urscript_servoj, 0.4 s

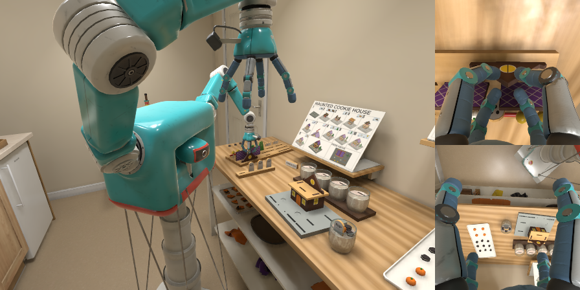R joints 131 62 -82 88 -48 110 151, 372 -194 531, 0 0 -100, 0 100 0, 126, tips 0 -73 123, 72 0 123, 0 72 123, -72 0 123. L joints 15 124 -74 112 -61 30 -101, 167 631 82, 1 0 -100, 12 -99 0, 28, tips 0 21 123, 21 0 123, 0 -21 123, -21 0 124. Torso joints 468. Base. Camera 469 -663 598, -35 88 -33, 93 35 -5
servoj([2.2844, 1.0754, -1.4248, 1.5328, -0.8342, 1.9242, 2.6348]) # right
rq_move(0) # right
set_thumb([0.000, -0.073, 0.123]) # right
set_index([0.072, 0.000, 0.123]) # right
set_middle([0.000, 0.072, 0.123]) # right
set_ring([-0.072, 0.000, 0.123]) # right
servoj([0.2626, 2.1619, -1.2905, 1.9536, -1.0663, 0.5255, -1.7705]) # left
rq_move(199) # left
set_thumb([0.000, 0.021, 0.123]) # left
set_index([0.021, 0.000, 0.123]) # left
set_middle([0.000, -0.021, 0.123]) # left
set_ring([-0.021, 0.000, 0.124]) # left
set_torso([0.468])
set_base([0.000, 0.000, 0.0000])

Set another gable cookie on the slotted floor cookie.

servoj([0.2436, 2.1296, -1.2865, 1.9441, -1.1018, 0.5046, -1.7396]) # left
rq_move(198) # left
